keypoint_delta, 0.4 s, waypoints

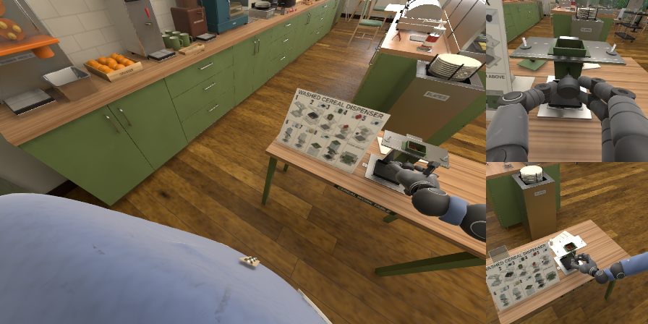R 661 537 394, 52 41 75, 82 0 -57, 33, tips 0 -27 176, 15 28 178, -15 27 177. Base. Camera 686, 0 78 62, 100 1 0

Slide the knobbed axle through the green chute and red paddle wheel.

R510499516512500491487500509t500514495i500487496m500490497
